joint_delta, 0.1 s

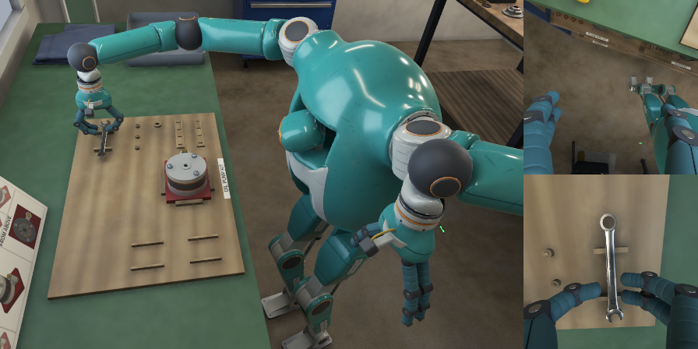R joints 72 62 -52 65 82 -91 31, 564 -401 53, 0 1 -100, 97 -25 -1, 22, tips 0 -20 130, 12 19 131, -12 19 131. L joints 95 128 -61 134 -57 96 -59, 233 399 265, 1 0 -100, 0 -100 0, 126, tips 0 75 145, 12 -74 147, -12 -74 147. Torso joints 471. Base. Camera 602 619 822, -36 -62 -69, -90 43 7

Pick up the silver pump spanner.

R501498499495495504487499t500500500i500499500m500499500 B500500500
